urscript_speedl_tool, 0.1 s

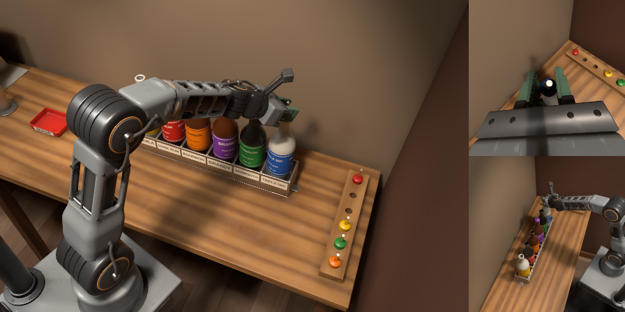R 139 727 786, 76 53 39, 46 0 -89, 27. Camera 1844, 0 76 66, 100 -1 0

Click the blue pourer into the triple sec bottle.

speedl(in_tool([0.000, 0.000, 0.000, 0.00, 0.00, 0.00]), a=5)
rq_move(212)
